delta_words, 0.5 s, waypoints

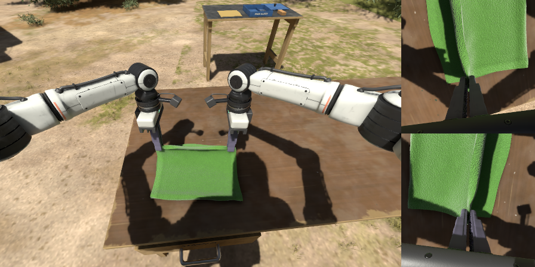R 109 493 369, 0 99 -12, 2 12 99, 6. L -151 493 374, 0 99 -12, -2 -12 -99, 6. Base. Head 0 49. Camera 1365, 0 75 66, 100 0 0

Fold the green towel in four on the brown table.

R down 14 away 11 tipnear 1 close 2 L left 1 down 14 away 12 tipnear 1 open 1 B500500500
